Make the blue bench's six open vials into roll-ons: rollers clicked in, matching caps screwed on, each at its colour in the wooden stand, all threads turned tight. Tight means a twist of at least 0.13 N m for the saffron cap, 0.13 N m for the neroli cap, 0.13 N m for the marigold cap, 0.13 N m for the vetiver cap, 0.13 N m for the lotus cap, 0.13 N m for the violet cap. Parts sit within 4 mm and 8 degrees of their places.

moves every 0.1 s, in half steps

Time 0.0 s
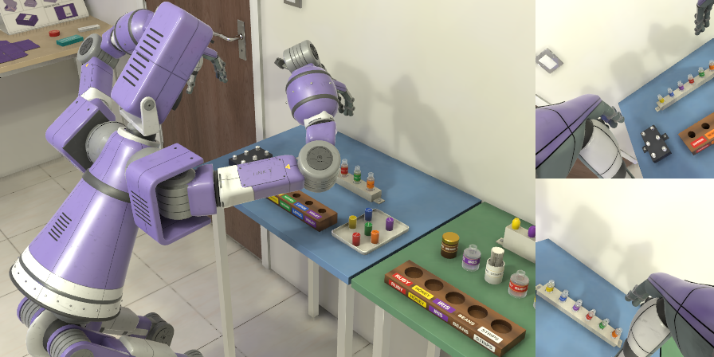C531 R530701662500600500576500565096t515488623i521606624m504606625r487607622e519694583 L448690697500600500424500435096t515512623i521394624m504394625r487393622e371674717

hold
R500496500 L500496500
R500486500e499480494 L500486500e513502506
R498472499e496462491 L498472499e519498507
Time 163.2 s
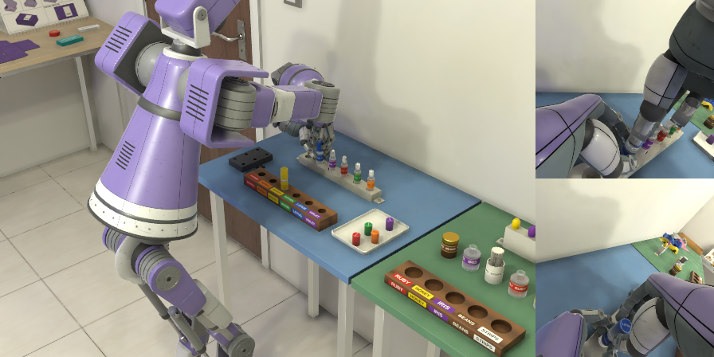C531 R528744706500600500586500449017t515530624i524562625m507563625r489543556e523684648 L528754707524553419404500471014t516469624i524440625m506440625r490457556e423707729

R500500500500444500500i500502500m500502500
R501500498500420500500
R501498498500400500500i500502500r500499502e559472440
R500500497500394500500i500502500m500501500r500498504
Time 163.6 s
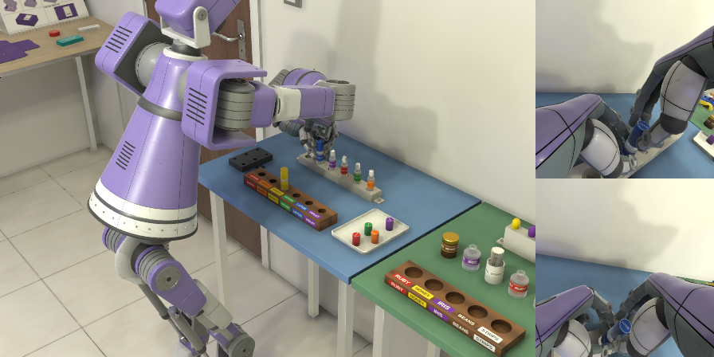C531 R528744706501600500600499507020t515529624i524564625m507564625r489542557e533680639 L528754707524553419404500471014t516469624i524440625m506440625r490457556e423707729

R498500499502394501500e557464428
R501500498500392503500r500499504
R501498498499392502500r501499504e546464424
R501500498500390500500r501499505
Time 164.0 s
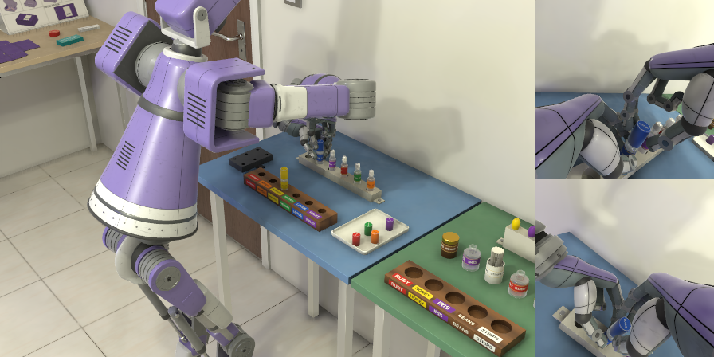C531 R528744705501600499567500575021t515529624i524565625m507565625r490540562e543673624 L528754707524553419404500471014t516469624i524440625m506440625r490457556e423707729

R502500501502392501500t500499501e527462442
R502500501500394503500r500500503
R502500501500400503500e507430495
R502500501500424503500
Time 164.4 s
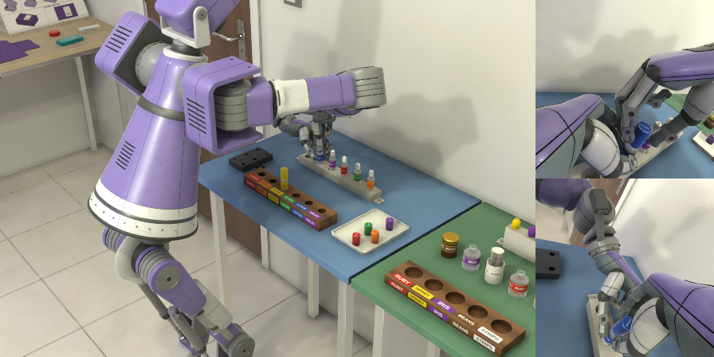C531 R527744705500600499499501600022t515528625i524565625m507565625r490540566e547663617 L528754707524553419404500471014t516470624i524441625m506441625r490457556e423707729

R505496504502444501500
R505496504503456500500
R505498504501458498500e503536490
R502500501500450500500e505576478
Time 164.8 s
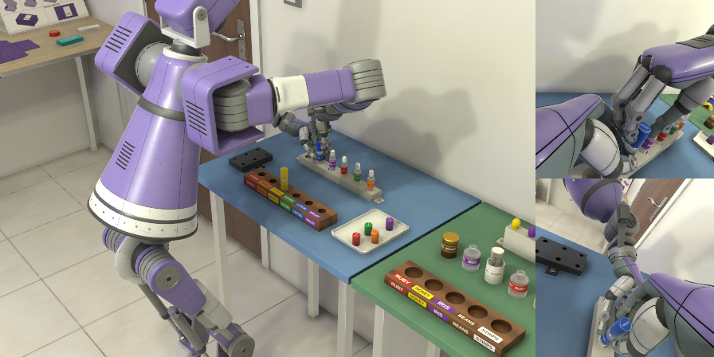C531 R528744705501600500468500595022t515528625i524565625m507565625r490540566e547659619 L528754707524553419404500471014t515470624i524441625m506441625r490457556e423707729

R502502501499438502500e497598485
R500500500500426500500
R501500498500416500500
R502498501500402500500
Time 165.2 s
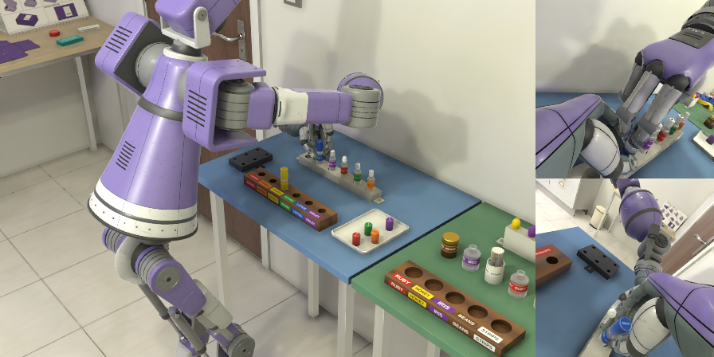C531 R528744705500600500424500565022t515528625i524565625m507565625r490540566e545675620 L528754707524553419404500471014t516470624i524441625m506441625r490457556e423707729

R499502502500400500500
R497500503500410500500
R499500502501436498500
R500500500500468497500
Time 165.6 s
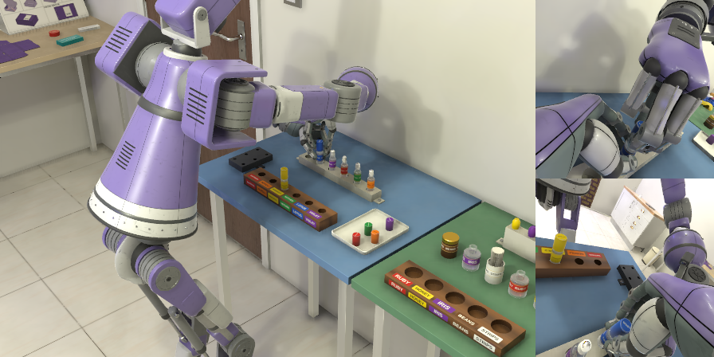C531 R528744706499600501401499515022t515528625i524565625m507565625r490540566e535679637 L528754707524553419404500471014t516470624i524441625m506441625r490457556e423707729

hold
R501500498
hold
R500500500500500500500
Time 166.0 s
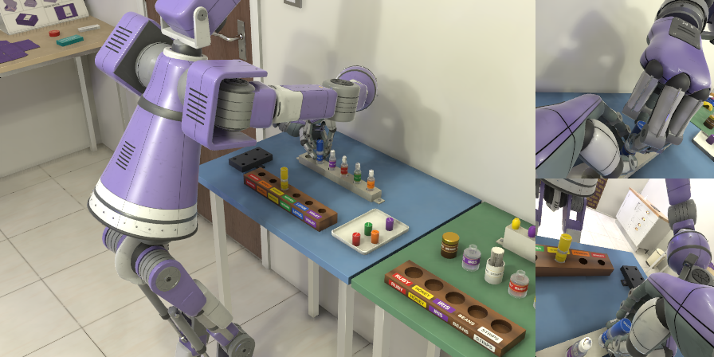C531 R528744706500600500401500514022t515528625i524565625m507565625r490540566e534679638 L528754707524553419404500471014t516470624i524441625m506441625r490457556e423707729

hold
hold
R500502500t500506500i500495500m500496500
hold
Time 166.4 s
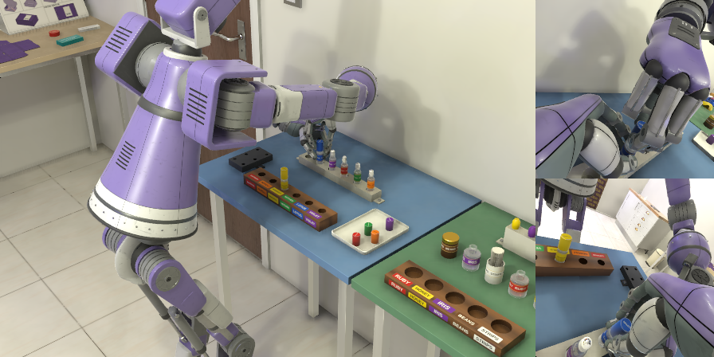C531 R528744706500600500401500514018t515530625i524563626m507563625r490540566e534679638 L528754707524553419404500471014t516470624i524441625m506441625r490457556e423707729

Rt500506500i500494500m500496500
Rt501504498i499498499m500499499
Rt502514495i498494497m499495497r500500498
Rt503522491i498490496m499491496r500500497
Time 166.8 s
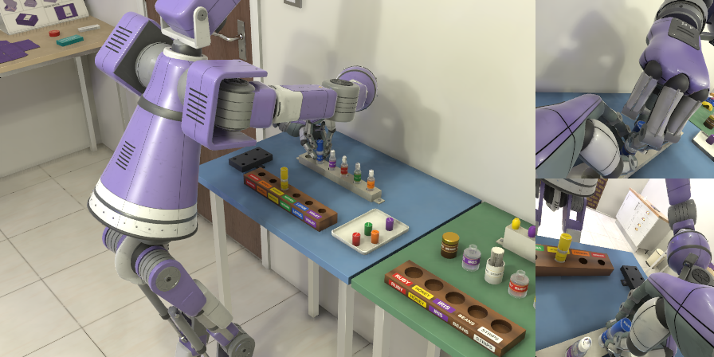C531 R528744706500600500401500514013t515534624i523561625m506562624r490540565e534679638 L528754707524553419404500471014t516470624i524441625m506441625r490457556e423707729

Rt503524491i498488496m499489496
Rr500500497
R500500500500512500500i498488496r500500497
R500500500500534500500t502522491m500489495
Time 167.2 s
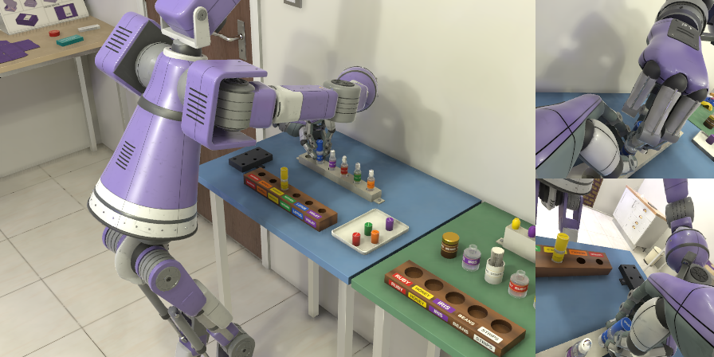C531 R528744706500600500402500520012t515535624i524561625m506561625r490540561e535679637 L528754707524553419404500471014t515470624i524441625m506440625r490457556e423707729

R503502500498562499500r500500497e542494433
R503502497498590499500
R501500498500598500500
R501500498503592500500r500501498e536462431
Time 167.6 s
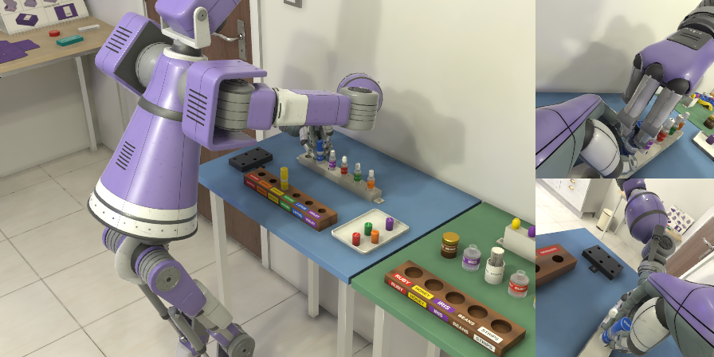C531 R528744705501600499431501572011t514535624i524561625m507561625r490540559e544677622 L528754707524553419404500471014t515469624i524440625m506440625r490457556e423707729

R500500500503582500500
R501500498502574501500e516438480
R500502497502568501500r500501499e510450490
R498500499500560500500e505476494
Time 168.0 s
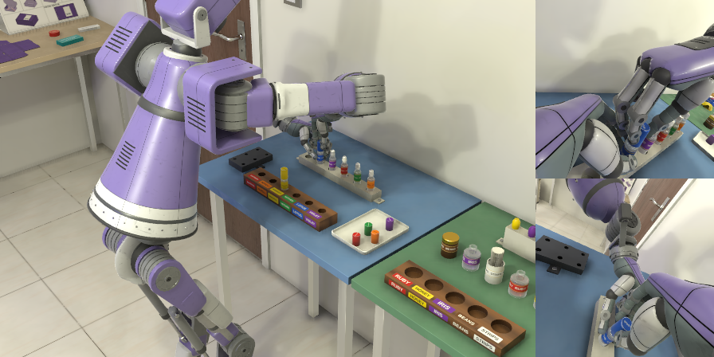C531 R528744705501600500474500597011t514535624i524561625m507562625r490542557e548666616 L528754707524553419404500471014t515469624i524440626m506440625r490457556e423707729

R497502497499560502500
R498502499499568502500r500501499
R500500500500578500500
R500500503501588498500
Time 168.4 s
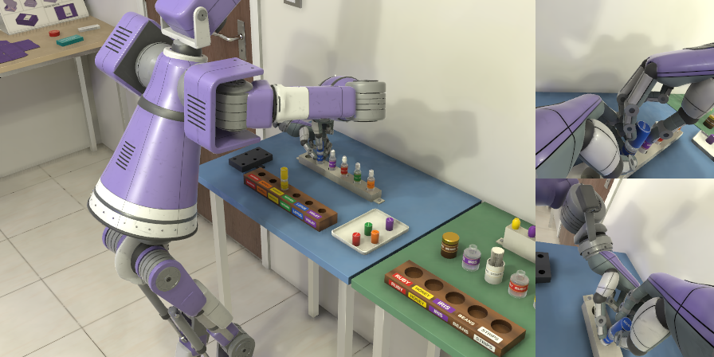C531 R528744705500600499524501597011t514535624i524561625m507562625r490543556e548669615 L528754707524553419404500471014t515469624i524440626m506440625r490457556e423707729

R500500503501598498500
R500500503501608498500e471540554
R500500503501612498500
R500500503498612499500e454532579
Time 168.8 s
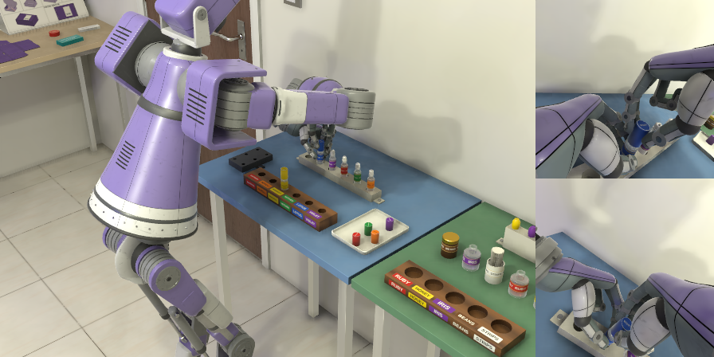C531 R528744705500600501583500555011t514535624i524561625m507562625r490543556e543678623 L528754707524553419404500471014t516469624i524440626m506440625r490457556e423707729

R500504500498614499500
R500502500498612499500e440530580 Lt502491498i498508497
R500502500498612499500
R500502500497604500500e439508571
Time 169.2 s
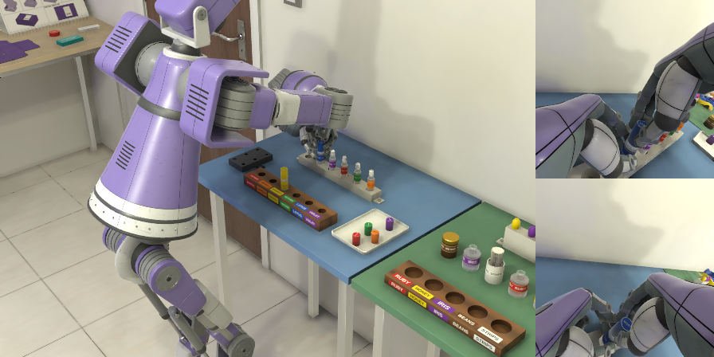C531 R528744706500600500598500479011t514534624i524560625m507561625r490543556e531685639 L528754707524553419404500471014t516469624i524440625m506440625r490457556e423707729

R497502500500594500500e447492562
R500500500500572497500
R500500500498538499500
hold
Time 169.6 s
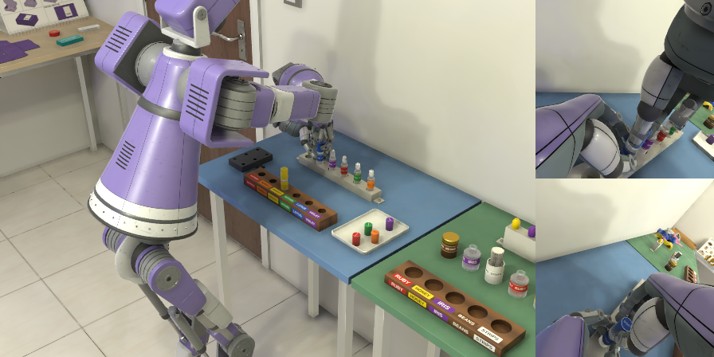C531 R528744706500600499581500441012t514534624i524560625m507561625r490543556e522684649 L528754707524553419404500471014t516469624i524440625m506440625r490457556e423707729

hold
Rt503519493i498490496m499491496
R500500500500496500500t501508498i499496499m500496499
R500500500500492500500t500499500i500501500m500501500
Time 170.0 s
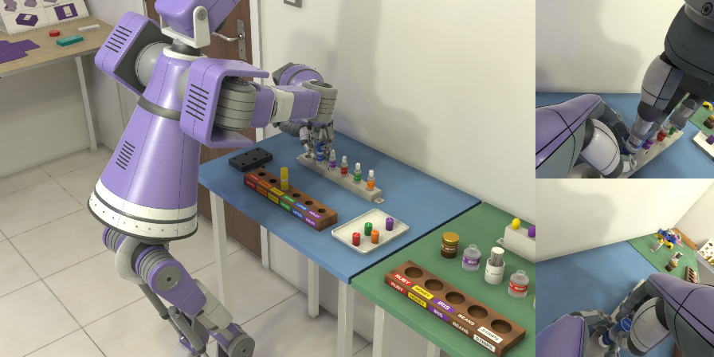C531 R528744706500600499582500442013t514533624i524561625m506562625r490543556e522684649 L528754707524553419404500471014t516470624i524440625m506441625r490457556e423707729

R500500500500486500500t500499500
R500500500500468500500t500499500i500502500m500502500 Lt501490498
R501500498502448501500t500499500i500502500m500502500e537486471
R501500498502422501500t500499500i500503500m500503500
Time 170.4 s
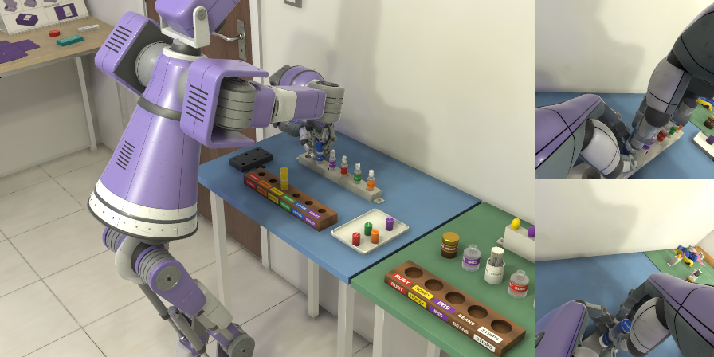C531 R528744706500600500594500467018t514531624i524563625m506564625r490543556e526683645 L528754707524553419404500471014t516470624i523441625m506441625r490457556e423707729

R501500498500402500500t500499499i500502500m500501500
R500500497500390500500e563466433 Lt500489497i499507498
R500500497500390500500m500499500
R500500500500388500500e556462422
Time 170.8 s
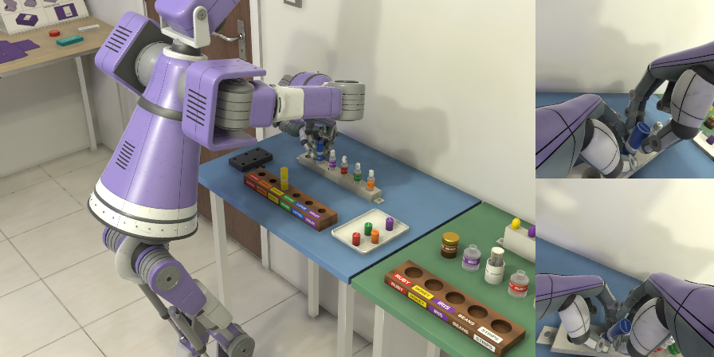C531 R528744705501600500591500542020t514530623i524565625m506564625r490543556e538677633 L528754707524553419404500471014t515470624i524441625m506441625r490457556e423707729

R500500500499386502500
R500498500500386503500e540462426
R501498498500388503500t500501500
R501498498502402501500t500499501r500499504e518456463
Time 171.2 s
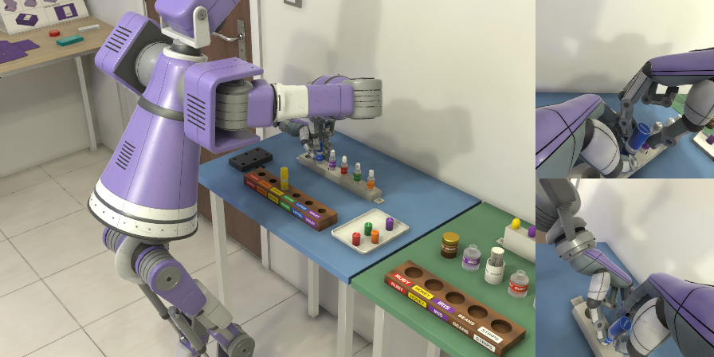C531 R528745705501600499534501594019t514530623i524565625m506564625r490543556e546669618 L528754707524553419404500471014t515470624i524441625m506441625r490457556e423707729

R502500501502414501500m500501500r500499505e509442489
R500500503500422503500r500499505
R503498503500438503500r500499503
R506494505502450501500t501500500r500499502
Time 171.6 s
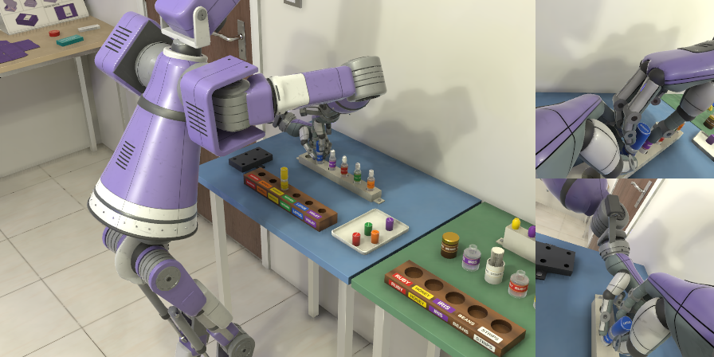C531 R528744705500600499484501599021t514529624i524565625m506565625r490541561e547658619 L528754707524553419404500471014t515470624i524441625m506441625r490457556e423707729

R505498504503454500500r500499502e502526494
R500500503500454500500e505564481
R500502500500448500500r500500502e500584482
R500500500500432500500r500500502e488588498
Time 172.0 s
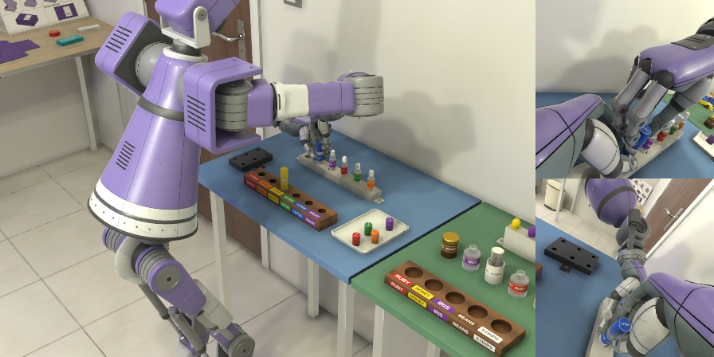C531 R528744705500600500451501587021t515529624i524565625m506565625r490541564e547667617 L528754707524553419404500471014t515470624i524441625m506441625r490457556e423707729

R501500498500418500500r500500502
R500502500500416500500
R500498503502420501500
R499500502500446500500
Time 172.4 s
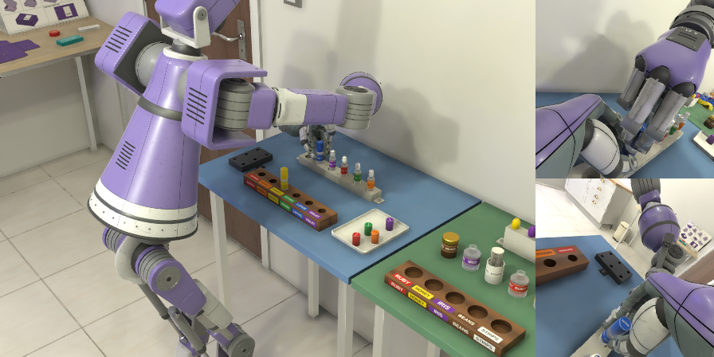C531 R528744706499600500412499547021t515529624i524565625m506565625r490541565e541679626 L528754707524553419404500471014t515470624i524441625m506441625r490457556e423707729

R498500499500476500500
Rr500500501
hold
hold
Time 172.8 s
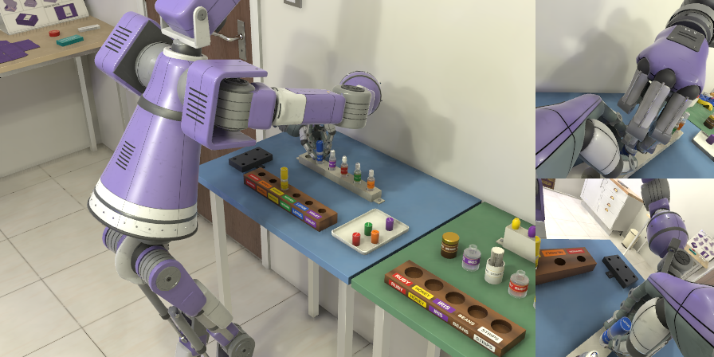C531 R528744705499600500410499543021t515529624i524565625m506565625r490541566e540679628 L528754707524553419404500471014t515470624i524441625m506441625r490457556e423707729

Ri500501500
Rt500504500i500497500m500497500
R499500502t500505500i500496500m500496500
Ri500495500 Lt501488497i499506498m500504499
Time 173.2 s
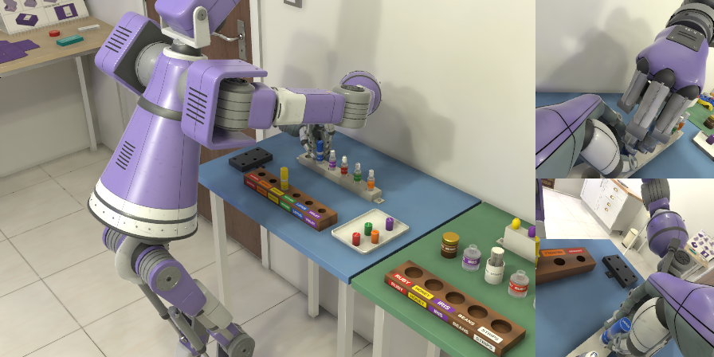C531 R528744706500600500410500543016t515532624i524563625m506562625r490541566e540679629 L528754707524553419404500471014t515470624i524441625m506441625r490457556e423707729

Rt500502500i500499500
R500500500500506500500t501509497i499496499m500497499r500500499
R500500500500526500500t502517494i498493497m499494497r500500497
R503500500498552499500t502522491i498489496m499491496
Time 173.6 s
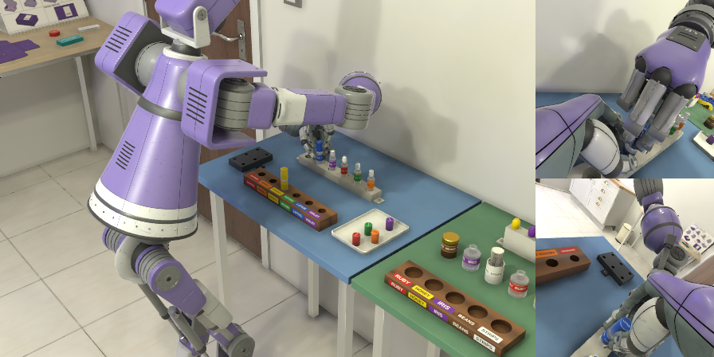C531 R528744706500600500416500554012t515534624i524562625m506562625r490541564e541679627 L528754707524553419404500471014t515470624i524441625m507441625r490457556e423707729

R503500500500574497500t503520492r500500497e530476442
R503500500501584498500t503520493i498488496m500490496r500500497
R501500498503578500500t503521492i498487496m500489496e524448461
R501500498502566501500r500500497
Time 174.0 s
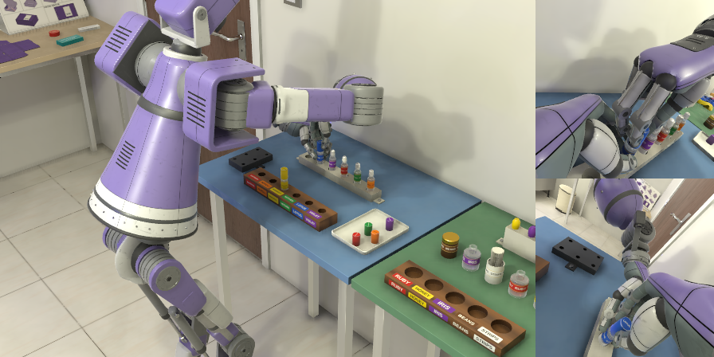C531 R528744705501600500455501589011t514535624i524561625m506561625r490541561e546672617 L528754707524553419404500471014t515469624i524440626m507440626r490457556e423707729

R500500500500560500500t503522491r500501497
R498500499499560502500m499489495e505472497
R497500497502558501500r500501497e503514487
R498500499502560501500e499550479
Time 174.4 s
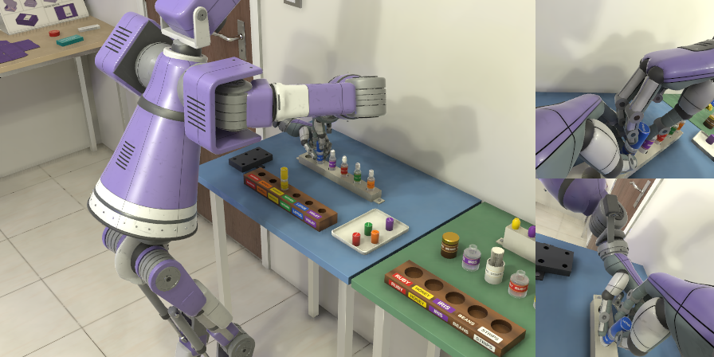C531 R528744705500600500494500600011t513535623i525561625m505561625r490542557e548667615 L527754707524553419404500471014t515469624i524440626m507440626r490457556e423707729

R502502501500572500500t505519493i497489496m500491496r500501498 Lt502490497m499506497
R502500501500586500500t505517494i497490496m501492496
R502500501501590498500t505519493i497489496m500491496r500501499
R500500503501582498500t505522491i497487495m500490495
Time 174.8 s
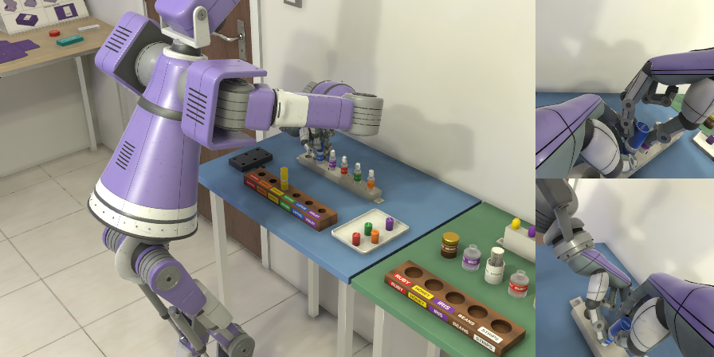C531 R528745705500600500550500586011t514535624i524561625m506560624r490543556e546678615 L528754707524553419404500471014t516469624i524440626m506440625r490457556e423707729

R502498501501556498500
R500498500500524497500
Rt503517494i498490496m500493497
R500500500500500500500t503515495i498491497m500494498
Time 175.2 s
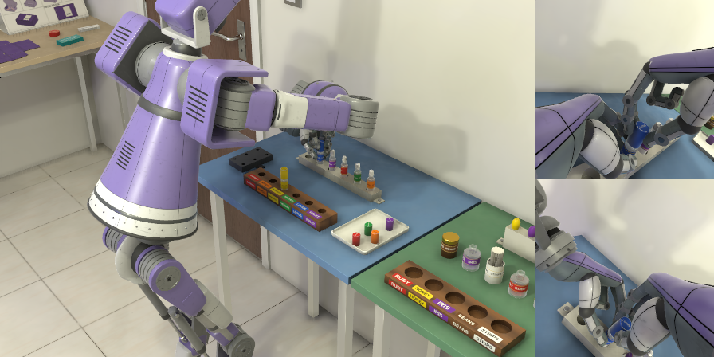C531 R528744705501600500565500576011t514535624i524561625m506560624r490543555e544681619 L528754707524553419404500471014t516469624i524440626m506440625r490457556e423707729

hold
hold
Rt503517495i497490497m500493497 Lt501488496i499508497
Rt504520493i497488496m500491496 Lt502479492i498513495m500510495r500501501
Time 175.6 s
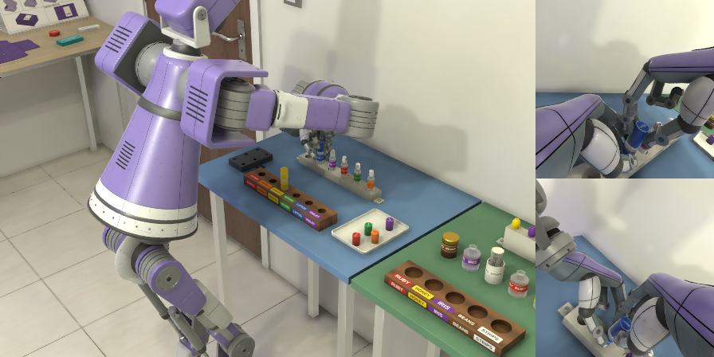C531 R528744705500600500564500577012t514534624i524562625m506560625r490543555e544681618 L528754707524553419404500471014t516468624i524440626m506440625r490457556e423707729

Rt504521492 Lt503470487i497518493m499515493
hold
Lt504470487i496519493m499516493r500499500
hold
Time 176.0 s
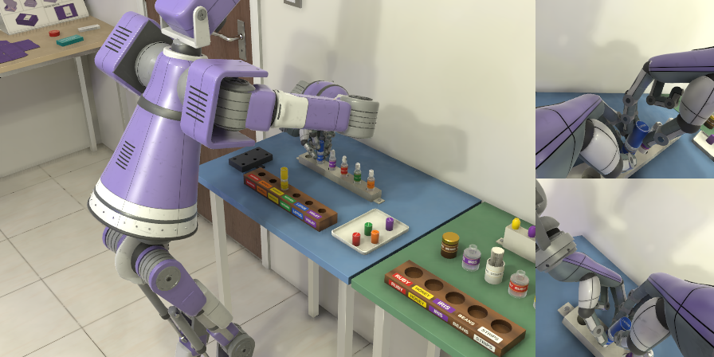C531 R528744705500600500564500577011t515535624i524562625m506560625r490543555e544681619 L528754707524553419404500471012t515467624i526440626m505441625r490457556e423707729

Li495519492r500499499
hold
hold
R500500500500524500500
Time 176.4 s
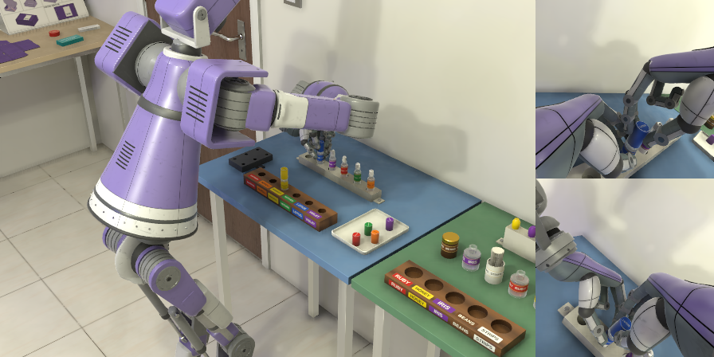C531 R528744705500600500565500576011t515535624i524562625m506560625r490543555e544681618 L528754707524553419404500471012t515468624i525440626m506441625r490457556e423707729

R500500500500546500500e485510534
R499500502500554500500
R499500502498552499500t504523491i498485495m500490495
R500498500498546499500t504520492i498487495m500491495
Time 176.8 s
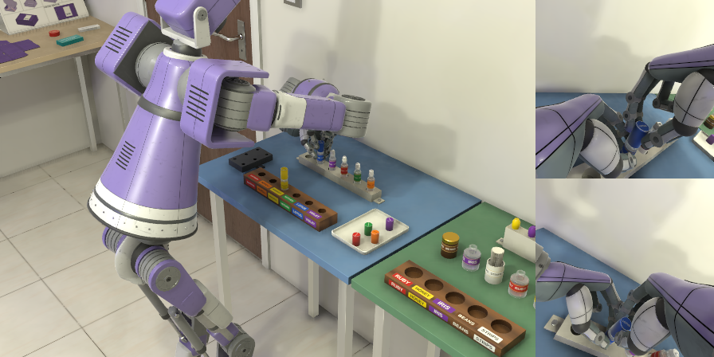C531 R528744705500600500588500547011t513535624i524561625m506561625r490543555e540684625 L528754707524553419404500471012t515467624i525440626m506441626r490457556e423707729

R500500500500540500500t505522491i497487495m500490495
R500500500500538500500t507525489i497486494m500488494
R500500500500538500500t508529487i497485494m500487493e479506529
R500500500500538500500t509530486m499486493
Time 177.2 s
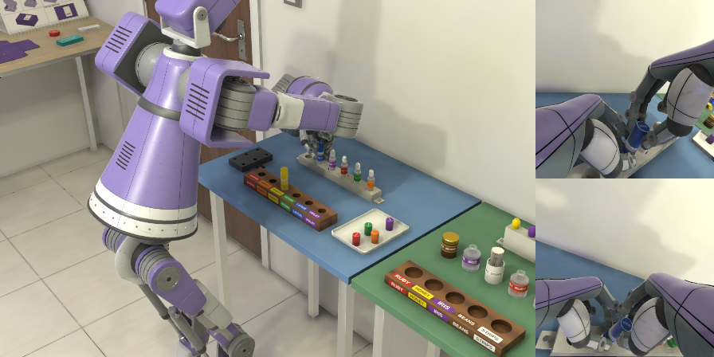C531 R528744705500600500598500522010t510535623i525559625m507561625r490543555e536687631 L528754707524553419404500472012t515467624i525440626m506441626r490457556e423707729

R500498500501536498500t510530487i496485494m499485493
R500500500498528499500t512529487
R500498500498520499500
R500498500500514500500
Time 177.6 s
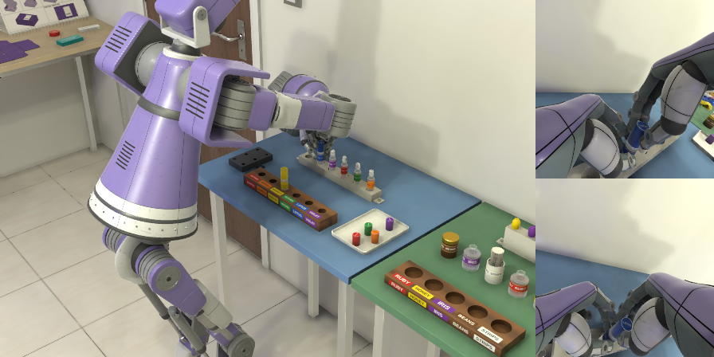C531 R528744705500600500600500503010t510536623i524559625m507561625r490543555e532688635 L528754707524553419404500472012t515467624i525440626m506441626r490457556e423707729

R500500500500512500500
R500500500500512500500t514529486m499484492
R500498500500514500500
R500498500500514500500 Lt506470487i495520491m499517491
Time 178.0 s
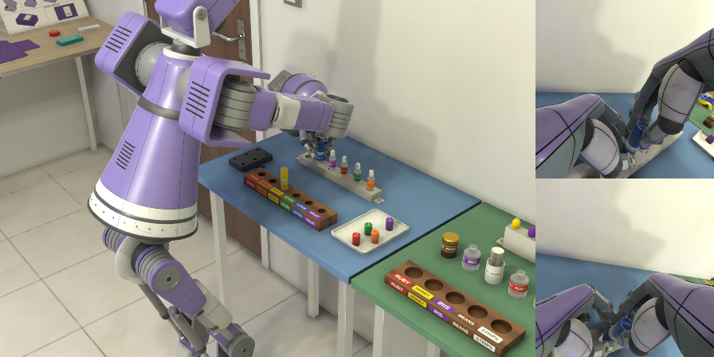C531 R528745705500600500600500495010t510536623i525560625m507562625r490543555e531689637 L528754707524553419404500472012t514467624i525440626m506440626r490457556e423707729

R500500500500496500500t515529486i496484493 L500500500500500500500
hold
hold
hold
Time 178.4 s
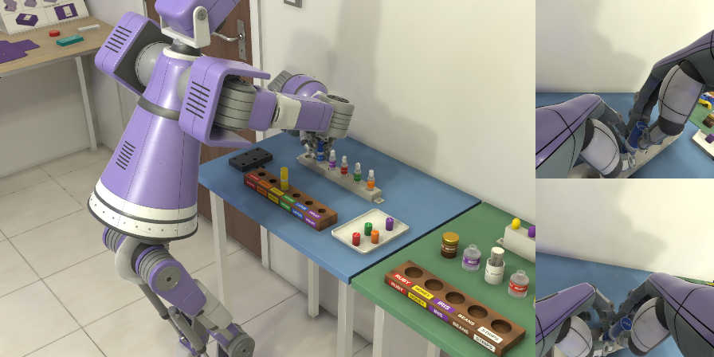C531 R528745705500600500600500498010t511535623i524560625m507561625r490543555e531689637 L528754707523554419404500472012t514467624i525441626m505441626r490457556e424707729

Rt515530486
R500500500500498500500t515528488i496484494m499485493 Lt504480493i496514495m501511495
R500500500500490500500t515525489i496486494m499487493 Lt501495499i499503499m500503499
R500498500500478500500t515523490i497487495m499488494 Lt500501500i500499500m500499500
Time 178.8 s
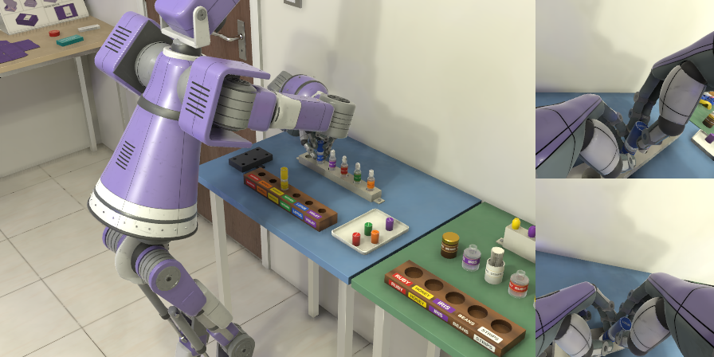C531 R527745705501600500600499504011t515535624i524562625m507560624r490543555e531689636 L527754707523554419404500472014t514468624i525440626m505439627r490457556e423707729

R500498500502462501500t514522491m499489495 Lt500501500i501499500m499499500
R501492498500454500500t507521492m499492497 L499498504t501502500i500498500m499500499
R501474498500460500500t499520493i497484494m500497499e528472472 L496490515t501502500i500497500m499499499
R497456497500470500500t496519493i497483494m500502501e525466479 L493482525t500506500i500492499m500494499r500501502
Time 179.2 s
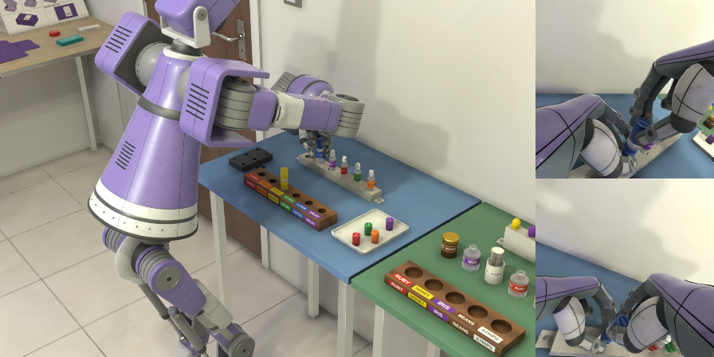C531 R528741705501600500595499531008t525535624i523563626m506554622r490543555e536686630 L527753709524553419404500472019t515471624i525437626m504437626r490457556e423706729

R485442490500468500500t495518493e529462474 L492480529t500509500i499489499m501490499r500501505
R466446475499460502500t495518493i498484494 L493484525t500506500i499492499r500501505
R444464452499448502500 L496490515i499497500m502496500r500501505
R432488431499440502500t497518493 Lr500501505
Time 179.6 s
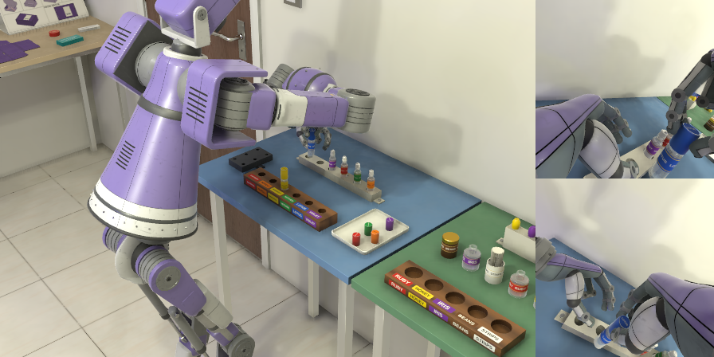C531 R519732698501600500580500560010t520535624i524564626m506557623r490543555e542680623 L526750713524553419404500472035t514478624i524428625m506428625r490458562e422704731

R446500412500434500500t498517493e536486405 Lr500501504
R479502400499432502500e539474374 Lr500501503
R515502396499430502500e533464343 Lr500501502
R538502397499430502500t498517494e517456325
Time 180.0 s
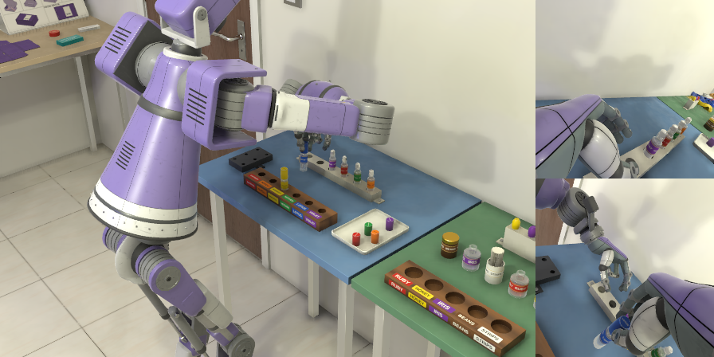C531 R517732678501600500542500591010t518535624i524563625m506558623r490543555e549675599 L526750713524553419404500472034t514478624i524429625m506428625r490460566e422705731

R549500396499430502500e498448323
R545500397500432503500e478448340 L500498500
R528502396500436503500
R505502403502442501500
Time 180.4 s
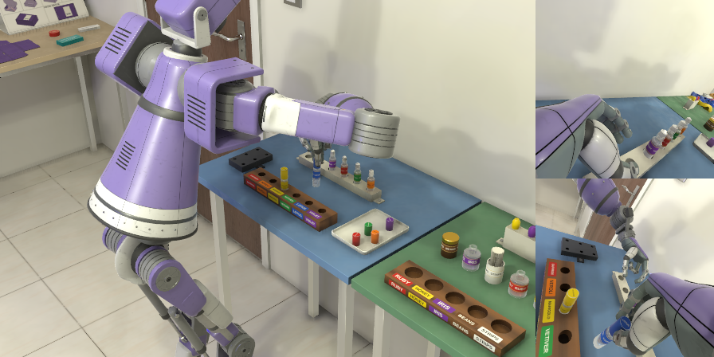C531 R523732657501600500497500600011t516535624i524563625m506559624r490543555e546666566 L526750713524553419404500472034t514478624i524429625m506428625r490460566e422705731

R474504422500450500500
R459510446499460502500
R466518469499472502500
R481522485499482502500t500517494i498486495
